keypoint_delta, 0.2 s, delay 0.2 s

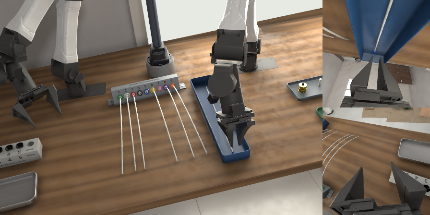R -398 625 749, 44 68 -58, -78 -4 -63, 75. L 107 703 668, 10 84 -53, 98 -1 18, 18. Camera 1542, -8 64 76, 99 12 0

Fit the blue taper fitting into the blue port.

L496520504498495490498494491
